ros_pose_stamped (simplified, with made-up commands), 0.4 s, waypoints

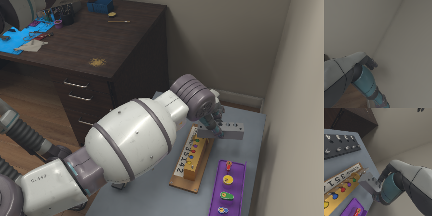R 848 53 976, 45 4 -89, -15 99 -4, 15, tips 22 34 153, 24 82 155, 9 56 79. L 614 531 1296, 78 -27 -57, -23 -96 14, 119, tips 21 13 152, 30 -130 154, 6 -130 154. Camera 884 -542 1642, -24 67 -71, 96 28 -6
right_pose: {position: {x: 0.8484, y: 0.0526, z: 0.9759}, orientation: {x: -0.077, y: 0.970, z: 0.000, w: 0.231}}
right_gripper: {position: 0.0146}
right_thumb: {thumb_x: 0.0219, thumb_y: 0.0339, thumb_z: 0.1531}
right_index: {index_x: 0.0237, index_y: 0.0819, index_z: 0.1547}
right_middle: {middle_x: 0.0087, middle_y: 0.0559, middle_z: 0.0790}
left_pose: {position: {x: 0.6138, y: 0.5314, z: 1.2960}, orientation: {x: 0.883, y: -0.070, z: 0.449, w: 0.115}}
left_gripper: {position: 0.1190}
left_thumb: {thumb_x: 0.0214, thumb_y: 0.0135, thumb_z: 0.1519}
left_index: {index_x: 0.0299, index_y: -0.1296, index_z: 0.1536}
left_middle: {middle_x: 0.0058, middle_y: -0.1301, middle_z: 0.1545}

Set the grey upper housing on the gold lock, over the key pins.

right_pose: {position: {x: 0.8324, y: 0.0311, z: 0.9779}, orientation: {x: -0.288, y: 0.930, z: 0.053, w: 0.224}}
right_gripper: {position: 0.0000}
right_thumb: {thumb_x: 0.0236, thumb_y: 0.0564, thumb_z: 0.1459}
right_index: {index_x: 0.0269, index_y: 0.0589, index_z: 0.1475}
right_middle: {middle_x: 0.0087, middle_y: 0.0551, middle_z: 0.0796}
left_pose: {position: {x: 0.6136, y: 0.5314, z: 1.2967}, orientation: {x: 0.883, y: -0.070, z: 0.449, w: 0.115}}
